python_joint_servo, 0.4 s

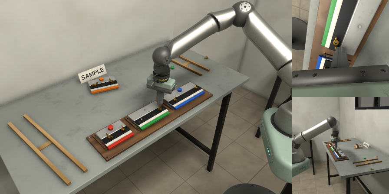R joints 52 61 70 100 -63 67 -37, 569 -70 62, 0 0 -100, 96 -28 0, 0. Torso joints 535. Camera 480 813 768, 13 -78 -61, -99 -17 0
arm.servo_j([0.912, 1.068, 1.217, 1.741, -1.096, 1.174, -0.650])
arm.gripper.move(0.000)
torso.move(0.535)

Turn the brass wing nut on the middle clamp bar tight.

arm.servo_j([0.906, 1.034, 1.223, 1.831, -1.093, 1.141, -0.570])
